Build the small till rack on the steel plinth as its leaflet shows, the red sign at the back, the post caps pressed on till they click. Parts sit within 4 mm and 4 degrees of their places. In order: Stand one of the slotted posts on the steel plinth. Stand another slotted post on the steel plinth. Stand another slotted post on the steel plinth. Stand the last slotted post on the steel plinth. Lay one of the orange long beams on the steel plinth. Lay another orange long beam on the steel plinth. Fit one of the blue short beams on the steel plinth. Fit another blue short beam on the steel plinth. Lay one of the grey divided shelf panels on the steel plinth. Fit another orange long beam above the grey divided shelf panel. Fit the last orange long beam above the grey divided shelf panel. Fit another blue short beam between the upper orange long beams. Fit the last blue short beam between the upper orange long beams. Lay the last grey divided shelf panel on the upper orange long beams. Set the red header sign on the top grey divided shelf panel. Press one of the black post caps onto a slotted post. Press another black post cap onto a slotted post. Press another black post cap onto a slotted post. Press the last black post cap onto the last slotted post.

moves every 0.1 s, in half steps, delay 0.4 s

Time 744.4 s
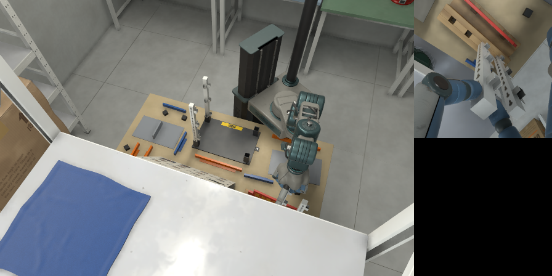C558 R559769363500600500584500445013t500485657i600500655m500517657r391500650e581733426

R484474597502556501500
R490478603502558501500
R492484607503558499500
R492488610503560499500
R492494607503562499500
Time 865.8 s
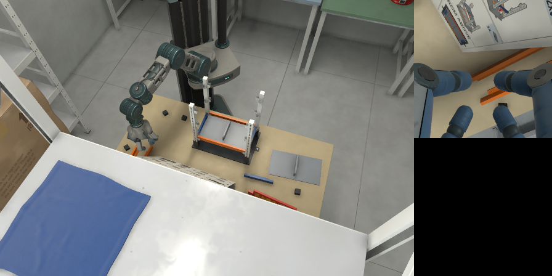C558 R408820444500600500400500505042t500469658i530500657m500531657r469500658e448742503

R420576495499470502500
R438562495499476502500
R462542496499482502500
R485520497497488501500
R497506498
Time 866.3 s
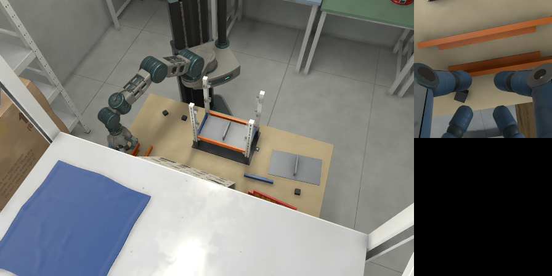C558 R381836444500600501403501474042t500469658i530500657m500531657r469500658e427758498

hold
hold
R511518495
R520540492
R528556487
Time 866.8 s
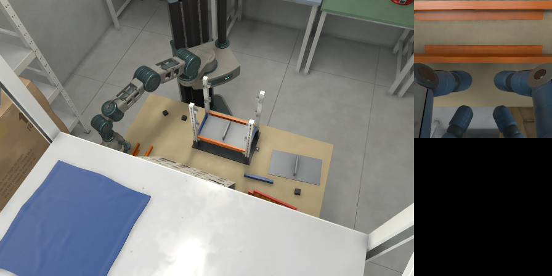C558 R372846444500600500408500460042t500469658i530500657m500531657r469500658e419769497

R528562487
R520556492
R507542497
R499530502
R499520502
